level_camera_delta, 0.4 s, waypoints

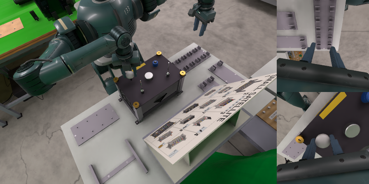R -100 544 441, 0 100 0, 100 0 7, 38. L 257 526 686, 0 100 0, -38 0 93, 42. Base. Camera 763, -9 84 53, 99 11 0

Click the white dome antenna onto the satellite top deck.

R499514500500500500462 L500500500
